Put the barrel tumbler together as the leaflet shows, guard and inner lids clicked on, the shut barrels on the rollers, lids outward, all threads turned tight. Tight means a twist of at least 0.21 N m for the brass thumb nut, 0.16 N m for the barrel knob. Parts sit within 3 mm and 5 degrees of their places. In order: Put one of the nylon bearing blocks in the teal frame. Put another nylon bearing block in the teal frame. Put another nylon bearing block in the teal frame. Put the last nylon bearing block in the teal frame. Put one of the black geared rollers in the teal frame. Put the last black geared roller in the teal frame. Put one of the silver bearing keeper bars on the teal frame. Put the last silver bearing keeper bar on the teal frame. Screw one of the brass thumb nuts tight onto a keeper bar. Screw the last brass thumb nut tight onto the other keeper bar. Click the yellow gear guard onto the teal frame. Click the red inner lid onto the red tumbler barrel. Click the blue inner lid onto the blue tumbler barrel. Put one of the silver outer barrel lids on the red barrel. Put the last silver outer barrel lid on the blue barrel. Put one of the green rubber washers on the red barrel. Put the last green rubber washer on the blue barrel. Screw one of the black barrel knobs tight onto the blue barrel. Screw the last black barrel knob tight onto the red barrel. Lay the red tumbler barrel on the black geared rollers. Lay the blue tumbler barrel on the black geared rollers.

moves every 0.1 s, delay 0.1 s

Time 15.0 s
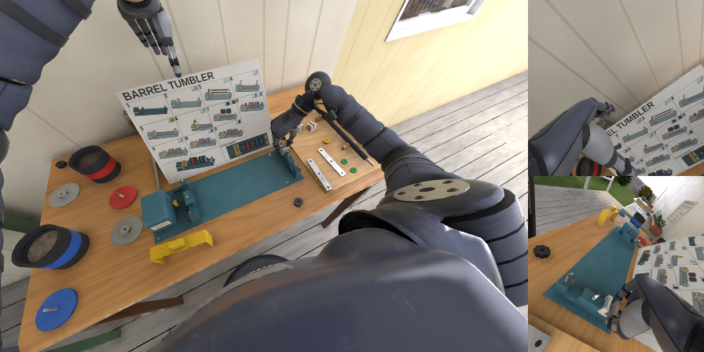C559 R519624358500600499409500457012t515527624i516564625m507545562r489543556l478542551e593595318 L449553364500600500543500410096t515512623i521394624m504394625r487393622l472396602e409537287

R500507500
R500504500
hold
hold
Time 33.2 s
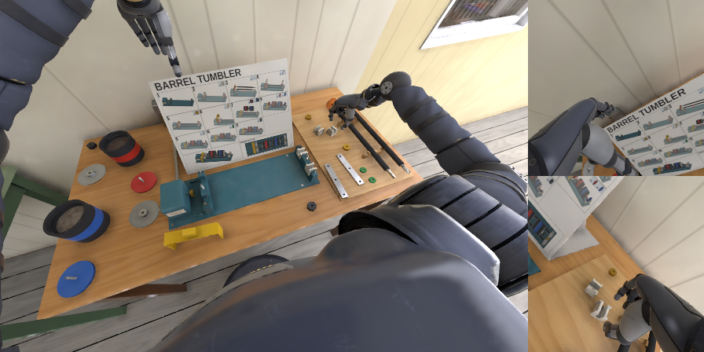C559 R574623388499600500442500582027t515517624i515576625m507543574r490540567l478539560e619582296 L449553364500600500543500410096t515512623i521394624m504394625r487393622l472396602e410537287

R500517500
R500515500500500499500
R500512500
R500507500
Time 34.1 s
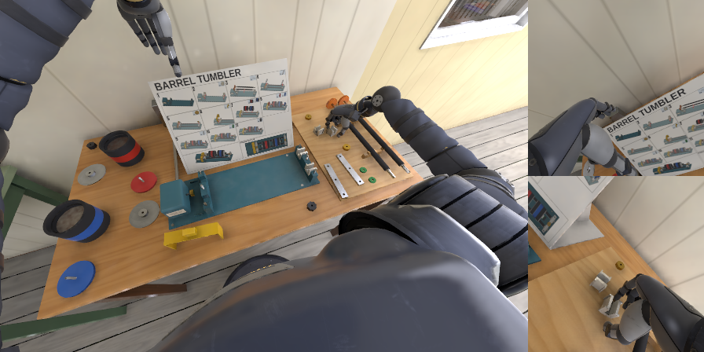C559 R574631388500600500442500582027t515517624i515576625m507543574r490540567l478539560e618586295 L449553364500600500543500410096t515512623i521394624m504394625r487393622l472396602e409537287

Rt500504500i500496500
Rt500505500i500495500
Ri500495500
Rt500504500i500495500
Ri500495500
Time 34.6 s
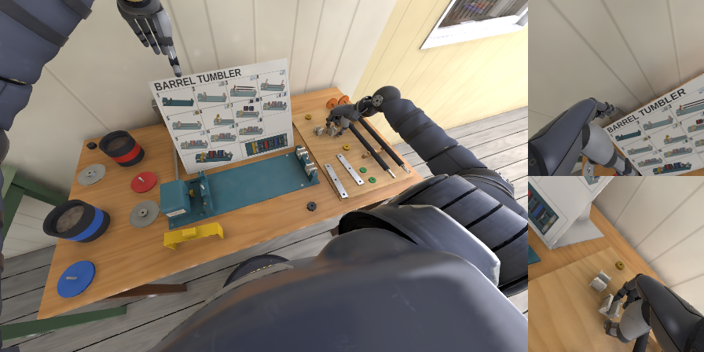C559 R574631388500600500442500582021t515522624i515572625m507543574r490540567l478539560e618586295 L449553364500600500543500410096t515512623i521394624m504394625r487393622l472396602e409537287

Rt500503500i500495500
Rt500503500i500495500
Rt500503500i500495500
Rt500504500i501494500
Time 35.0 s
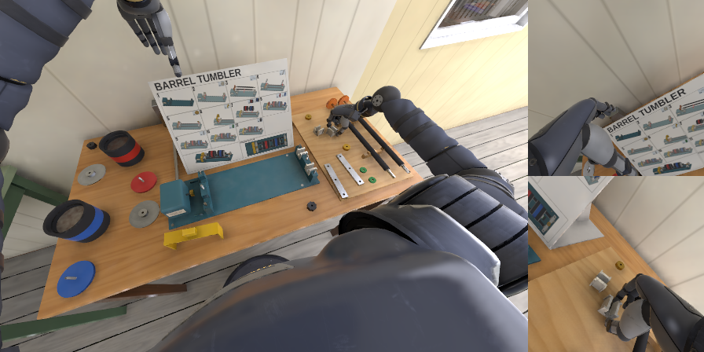C559 R574631388500600500442500582015t515525624i515566626m507543574r490540567l478539560e618586295 L449553364500600500543500410096t515512623i521394624m504394625r487393622l472396602e409537287

Ri501495499l500500499
Rt501510498i502490497m500500497r500500497l501501498
Rt501516495i502484494l501500497
Rt501517495m500500497r500500497l501501497
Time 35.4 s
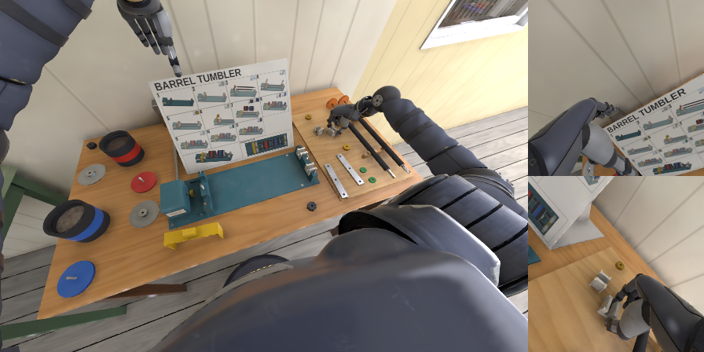C559 R574631388500600500442500582013t515525625i516563626m507544573r490540566l478539559e618586295 L449553364500600500543500410096t515512623i521394624m504394625r487393622l472396602e409537287

Rt501519495i502483494m500500497r500500497
Rm500500497r500500497l501501498
Rm500500497r500500497l500500498
Rt502518495m500500497r500500497l500500498
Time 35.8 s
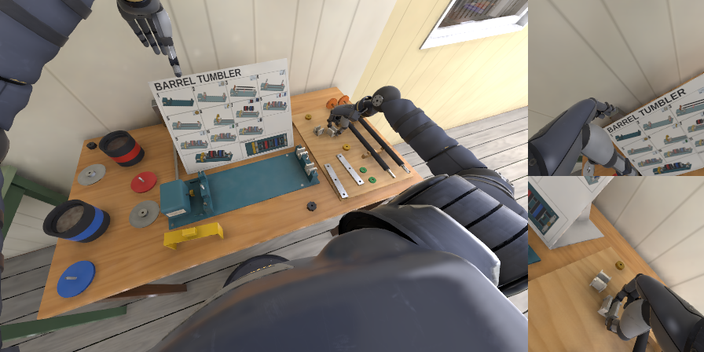C559 R574631388500600500442500582012t515526624i515563625m507544569r490540562l479540556e618586295 L449553364500600500543500410096t515512623i521394624m504394625r487393622l472396602e409537287

R500498500
R500488499m500500497r500501497l500501498
R497477498
R487469493501496501500m500500497l500501498
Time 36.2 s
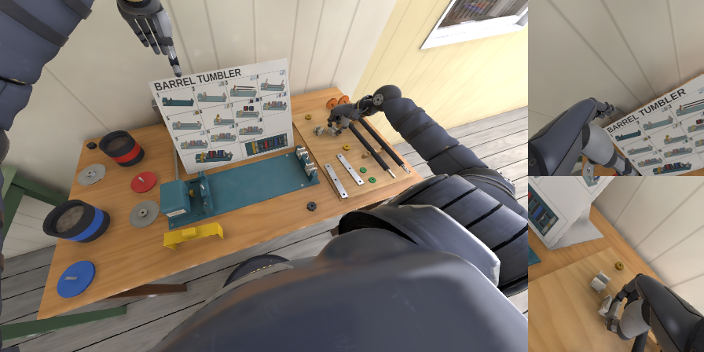C559 R574629387500600500442500582012t515526624i515563625m507544566r490540559l478540553e618585295 L449553364500600500543500410096t515512623i521394624m504394625r487393622l472396602e409537287

R474465488501492502500
R464469483500489502500m500501498r500501499l500501499
R458477479500487502500
R455484477500487502500
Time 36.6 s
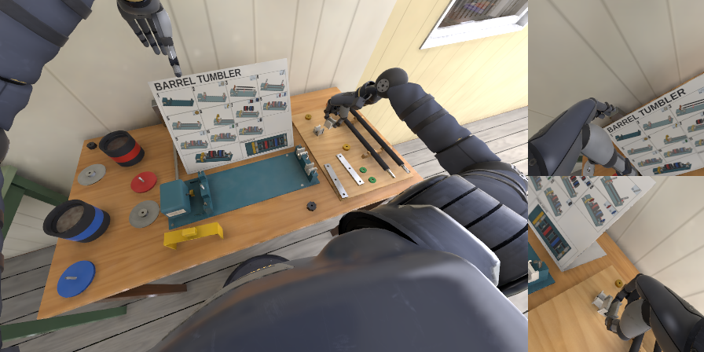C559 R564616383498600501434498575012t515526624i515563625m507544563r490541557l478541551e619581297 L449553364500600500543500410096t515512623i521394624m504394625r487393622l472396602e409537287

R454487477500486503500r500502499
R453490477500486503500
R452492477500486503500
R453493477500485503500
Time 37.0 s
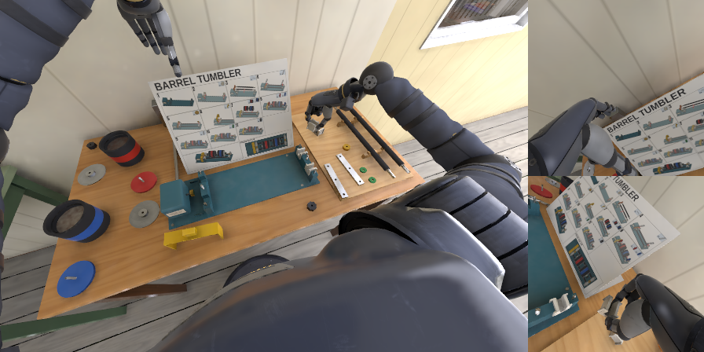C559 R544610373495600500420496560012t515526624i515563625m507545562r490543556l478542551e617580301 L449553364500600500543500410096t515512623i521394624m504394625r487393622l472396602e409537287

R453494477500485503500
R452496477499486503500
R452497477499486504500
R452498477499485504500
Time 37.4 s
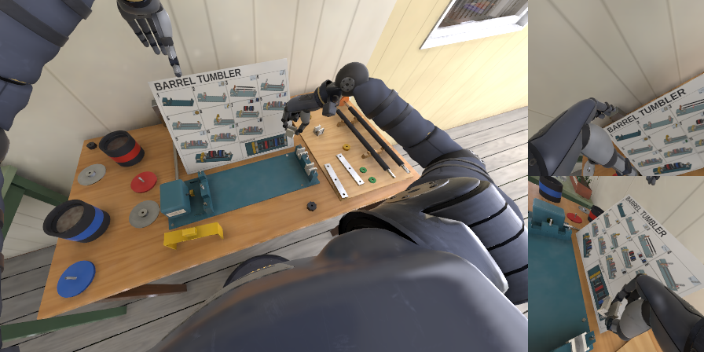C559 R523607363492600499409493541012t515526624i515563625m507545562r490543556l478542551e609586309 L449553364500600500543500410096t515512623i521394624m504394625r487393622l472396602e409537287

R452499477499485503500
R452499477499486503500
R452500477499486503500
R452502477499486503500
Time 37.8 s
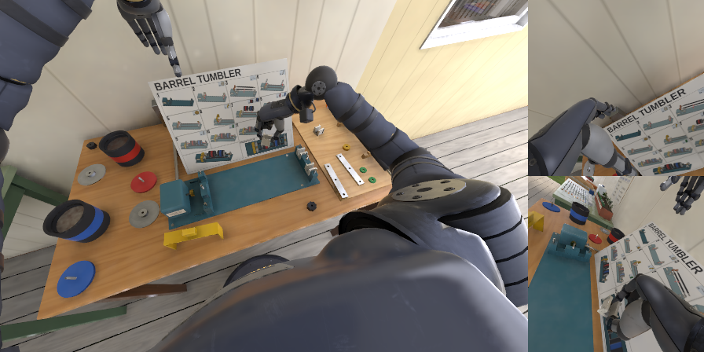C559 R502607352488599495403489520012t515526624i515563625m507545562r490543556l478542551e595594317 L449553364500600500543500410096t515512623i521394624m504394625r487393622l472396602e410537287

R452502477499486503500
R453503477499486502500
R453505477499486502500
R453507477499486503500
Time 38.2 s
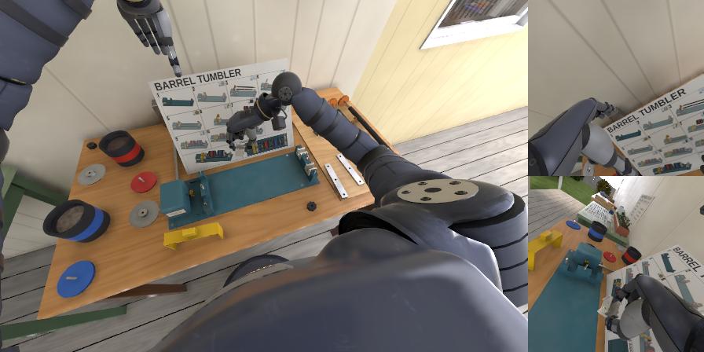C559 R480608342486599490401486499012t515526624i515563625m507545562r490543556l478542551e576600324 L449553364500600500543500410096t515512623i521394624m504394625r487393622l472396602e410537287

R453509478498486503500
R454514479498486502500
R459518480499488502500
R473516486499492502500
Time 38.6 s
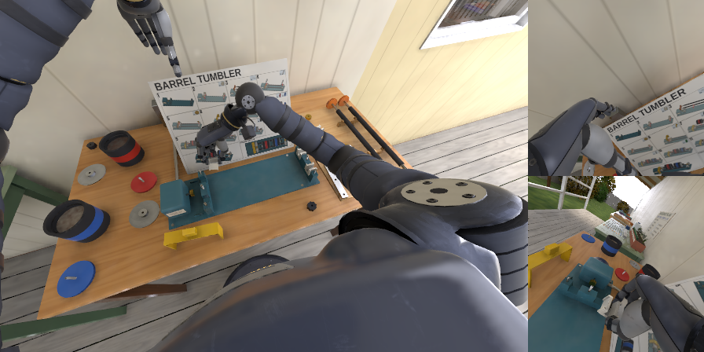C559 R460612332486598484404483478012t515526624i515563625m507545562r490543556l478542551e557603326 L449553364500600500543500410096t515512623i521394624m504394625r487393622l472396602e410537287

R487512493499496501500
R496506498
R500502500
R500501500
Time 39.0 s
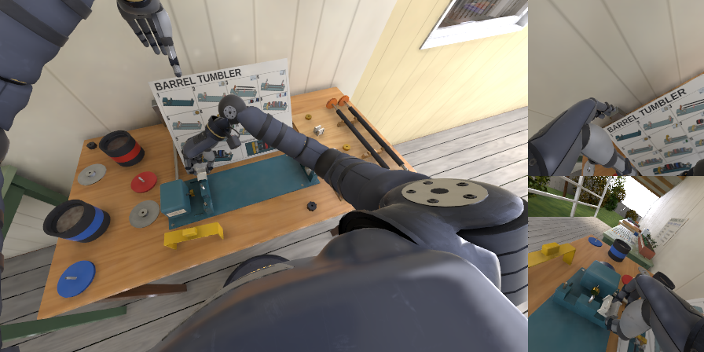C559 R452618328486597482406481470012t515526624i515563625m507545562r490543556l478542551e550605325 L449553364500600500543500410096t515512623i521394624m504394625r487393622l472396602e410537287

hold
hold
hold
hold
R499503500500499500500
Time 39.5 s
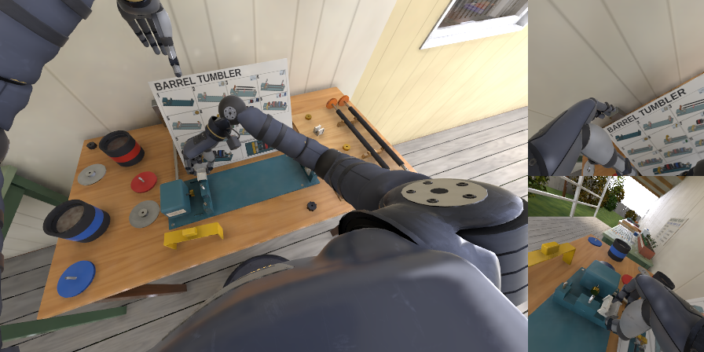C559 R452618328486597482406481470012t515526624i515563625m507545562r490543556l478542551e550605325 L449553364500600500543500410096t515512623i521394624m504394625r487393622l472396602e410537287

R498507499500497499500
R498507499
R499504500
R499502500
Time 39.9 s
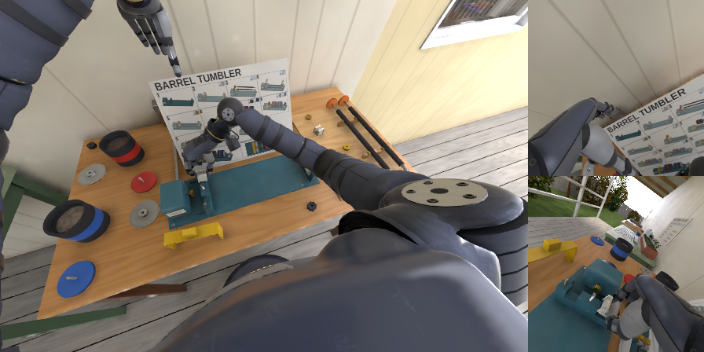C559 R451621328487598482407482468012t515526624i515563625m507545562r490543556l478542551e549605325 L449553364500600500543500410096t515512623i521394624m504394625r487393622l472396602e410537287

R500501501501500501500
R500500499507501502500
R501500497511502503500
R501500497508501503500
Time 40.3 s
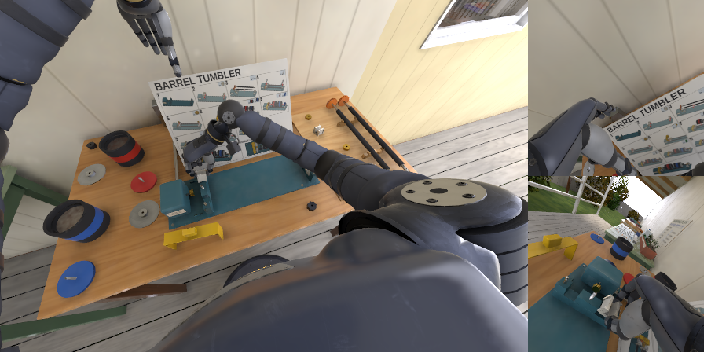C559 R451621328485598489407482468012t516526624i515563625m507545562r490543556l478542551e550606324 L449553364500600500543500410096t515512623i521394624m504394625r487393622l472396602e410537287

R501501499
R498501499
R496501499501500499500
R495500498502500495500
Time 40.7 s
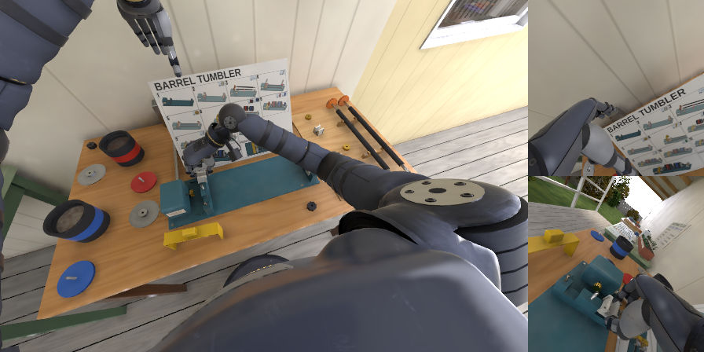C559 R450621328483598493407482467012t516526624i515563625m507545562r490543556l478542551e552606323 L449553364500600500543500410096t515512623i521394624m504394625r487393622l472396602e409537287

R496501498503500490500
R495502498504500488500
R495502498504500489500
R497503499502500494500
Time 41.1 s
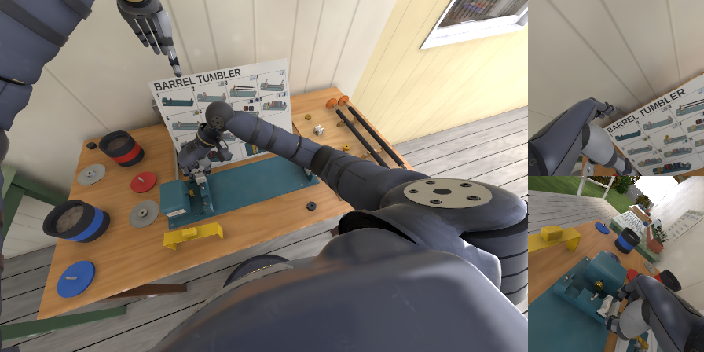C559 R450622327498600499406497467013t516526624i515562625m507545562r490543556l478542551e546603326 L449553364500600500543500410096t515512623i521394624m504394625r487393622l472396602e409537287

R499504500i502485495
R501506500
R501508500
R501508500
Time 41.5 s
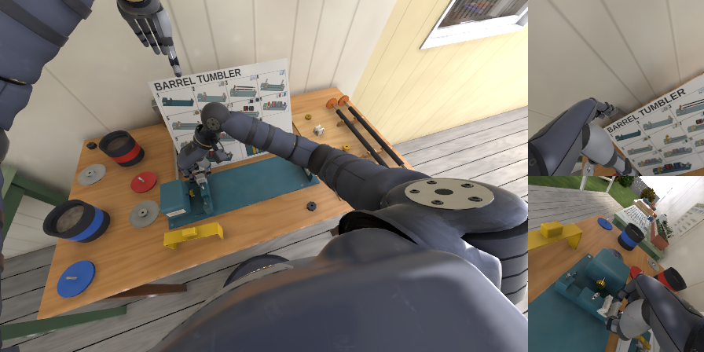C559 R450624327501600499406501467013t516526624i515562625m507545562r490543556l478542551e544602327 L449553364500600500543500410096t515512623i521394624m504394625r487393622l472396602e409537287

R500507499
R500504499
hold
R500501500
R500501500500500499500
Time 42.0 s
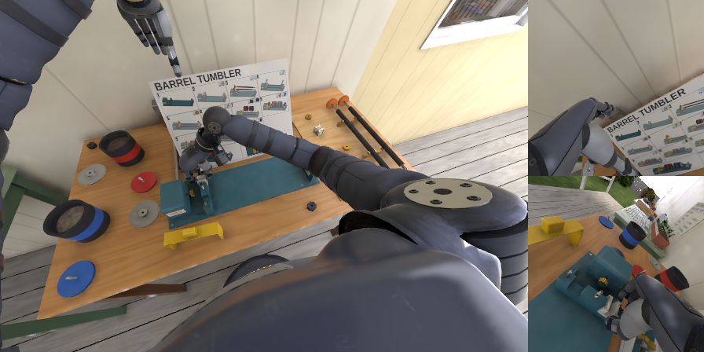C559 R450626327501600500406500467013t515526624i515563625m507545562r490543556l478542551e545603326 L449553364500600500543500410096t515512623i521394624m504394625r487393622l472396602e409537287

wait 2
Rt501515496i502488496
Rt500505499i500496499
R500500500t500499500i500501500
Rt500498500i500502500
Rt500497500i500503500
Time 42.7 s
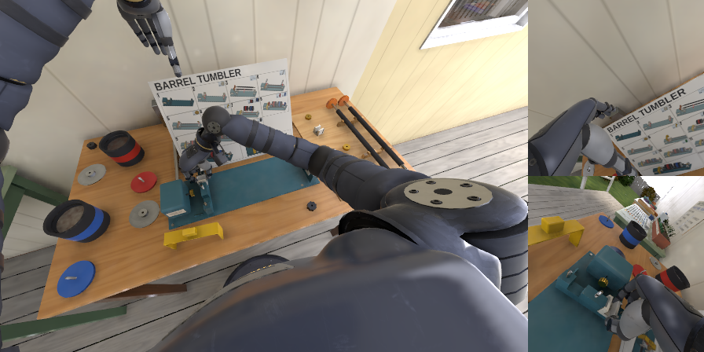C559 R450626327502600500406501467015t515525624i515565625m507545562r490543556l478542551e545603326 L449553364500600500543500410096t515512623i521394624m504394625r487393622l472396602e409537287

Rt500496500i500504500
Rt500491500i500511500m500499505r500498504l501498502
Rt500494500i500509500m500499506r500499503l500499503
Rt500497500m499500506r500498507l501498505
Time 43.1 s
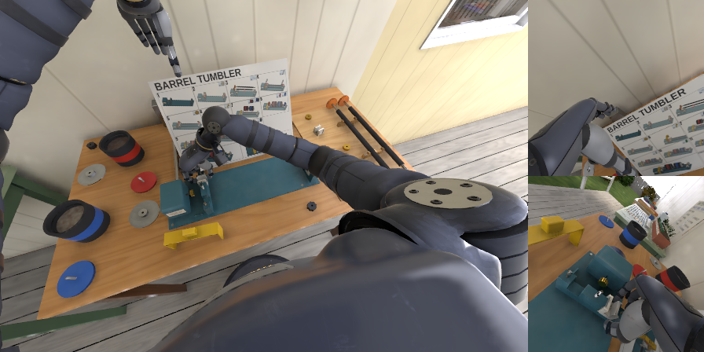C559 R450627327502600499406501467025t515518624i515573625m507544565r490542558l478541552e545603326 L449553364500600500543500410096t515512623i521394624m504394625r487393622l472396602e410537287

Rm499500506r500500504l500499503
Rm500500506r500500504l501498503
Rm500500502r500500502l501499503
R500500500m500500503r500500502
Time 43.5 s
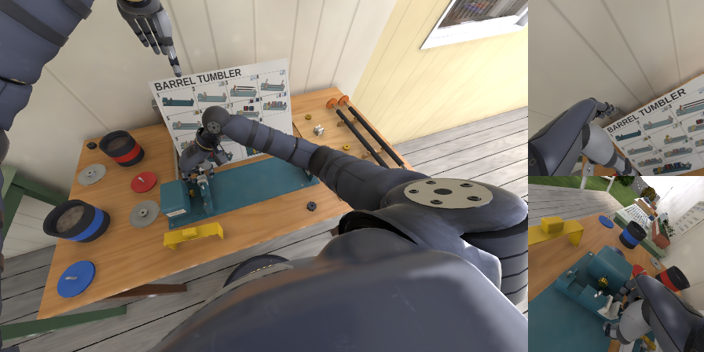C559 R450626327501600500406501467028t515517624i515576625m506544572r490541563l479539557e545603326 L449553364500600500543500410096t515512623i521394624m504394625r487393622l472396602e410537287

R500498500m500500503r500500502
R501494500r500499501l500500501
R502483499r500499501
R506472498
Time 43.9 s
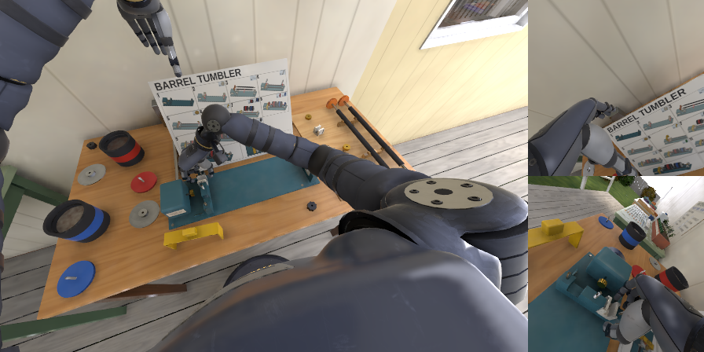C559 R450624327502600499406501467028t515517624i515576625m506544575r490541565l479539559e544603326 L449553364500600500543500410096t515512623i521394624m504394625r487393622l472396602e410537287

R521470496501498497500m500500499
R537474496501496494500
R547480502501495493500
R550486510500495492500e528490506
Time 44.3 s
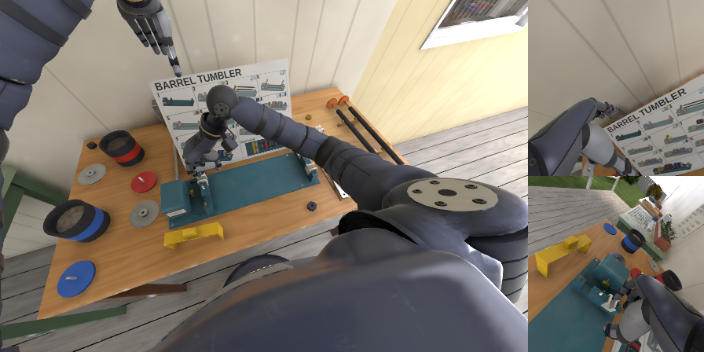C559 R462612326507600501407507463028t515517624i515576625m506544574r490540566l479538559e549598330 L449553364500600500543500410096t515512623i521394624m504394625r487393622l472396602e410537287

R550490516499495492500
R549493519499495493500
R549495522499495494500
R549496523498496495500
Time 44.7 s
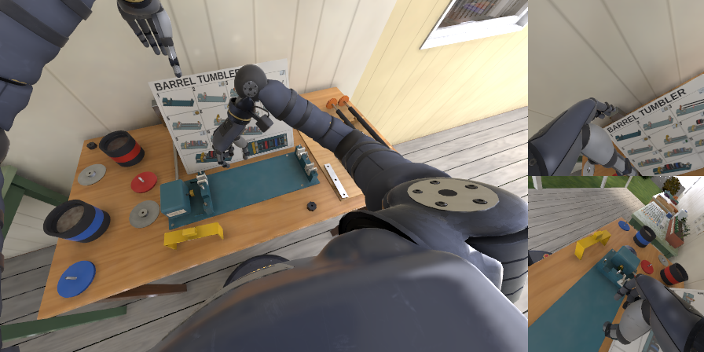C559 R484608333516599502411515456028t515517624i515576625m506544574r490540566l479538559e562594332 L449553364500600500543500410096t515512623i521394624m504394625r487393622l472396602e410537287

R548497525497497496500
R548498525497497497500e538480498
R548499526498497498500e539478496
R547499527498498499500
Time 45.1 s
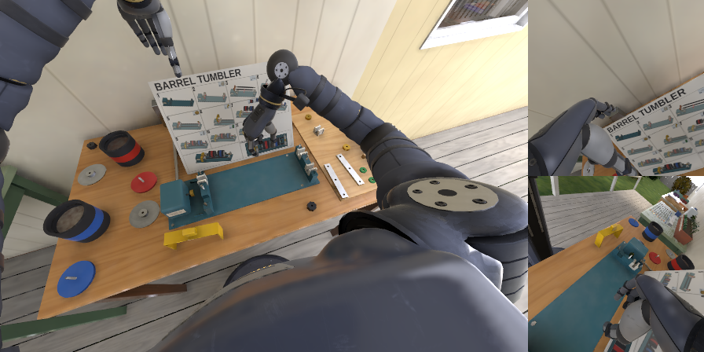C559 R505607344521598499415518451028t515517624i515576625m506544574r490540566l479538559e578587331 L449553364500600500543500410096t515512623i521394624m504394625r487393622l472396602e409537287

R546501527498499501500
R546502528498499502500
R546503529498499502500
R545504530499499503500
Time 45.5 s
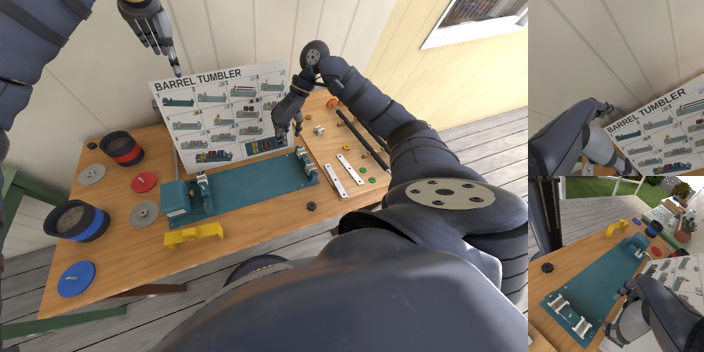C559 R525608356519598497415514449028t515517624i515576625m506544574r490540566l479538559e592581327 L449553364500600500543500410096t515512623i521394624m504394625r487393622l472396602e409537287

R544505531500500505500
R543506533501501506500
R542509534501501506500
R539512535502501506500
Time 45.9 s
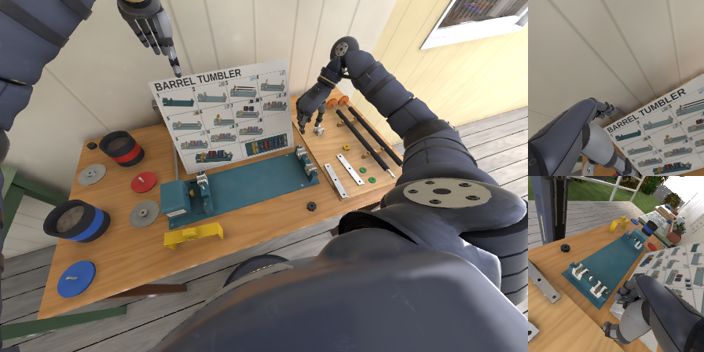C559 R545610370510599496414507450028t515517624i515576625m506544574r490540566l479538559e599578324 L449553364500600500543500410096t515512623i521394624m504394625r487393622l472396602e409538287

R533516537503501506500
R525519537503501506500
R513517528502501504500
R503512517502500501500
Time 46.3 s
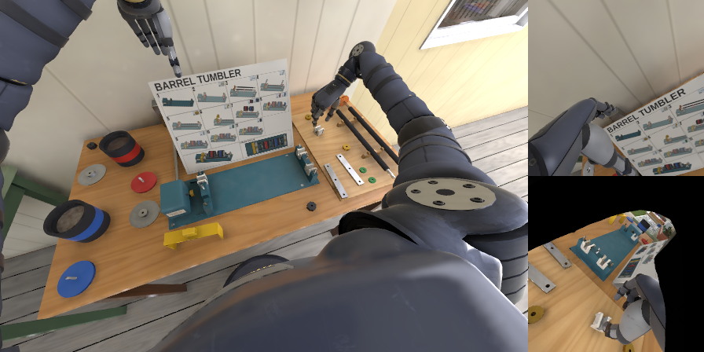C559 R558617386500600499413500451028t515517624i515576625m506544574r490540566l479538559e596578326 L449553364500600500543500410096t515512623i521394624m504394625r487393622l472396602e409537287

R499506508
hold
R500500500
hold
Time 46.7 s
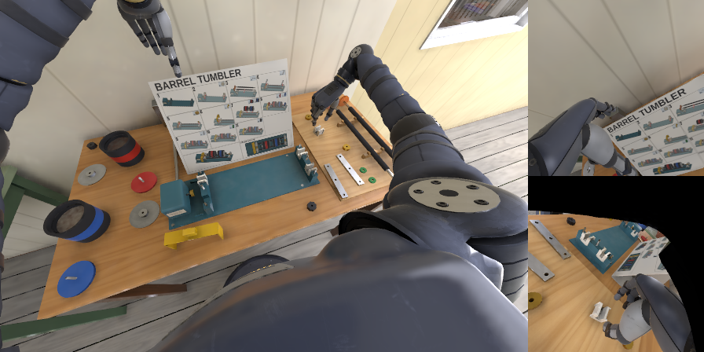C559 R558620389500600500413500451028t515517624i515576625m506544574r490540566l479538559e593578329 L449553364500600500543500410096t515512623i521394624m504394625r487393622l472396602e409537287

hold
hold
R499509501500498500500
R500518502500496500500
R500520502500497500500
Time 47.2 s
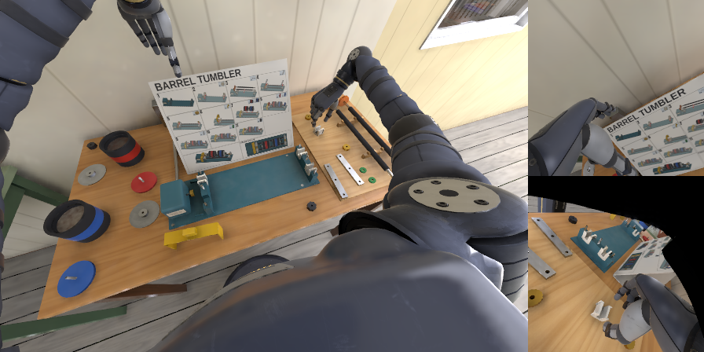C559 R558623389500600500414500449028t515517624i515576625m506544574r490540566l479538559e592578329 L449553364500600500543500410096t515512623i521394624m504394625r487393622l472396602e409537287

R500517502500498500500
R500514500
R500512499
R500508499
